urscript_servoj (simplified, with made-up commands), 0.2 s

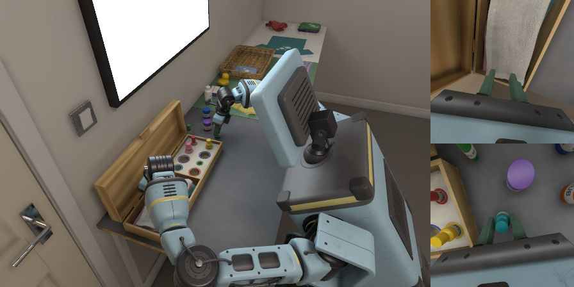R joints 137 55 -99 92 -91 80 -143, 610 -346 40, 21 1 -98, 1 -100 -1, 33. L joints 137 37 -86 89 87 -91 -38, 625 208 116, 25 0 -97, -97 -1 -25, 31. Torso joints 259. Base. Camera 205 697 899, 28 -71 -64, -93 -36 -2
right: servoj([2.3853, 0.9567, -1.7219, 1.6045, -1.5853, 1.3951, -2.4974])
right: rq_move(179)
left: servoj([2.3831, 0.6497, -1.5054, 1.5485, 1.5196, -1.5963, -0.6615])
left: rq_move(184)
set_torso([0.259])
set_base([0.000, 0.000, 0.0000])

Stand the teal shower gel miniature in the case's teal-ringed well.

right: rq_move(196)
set_base([0.000, 0.000, 0.0001])
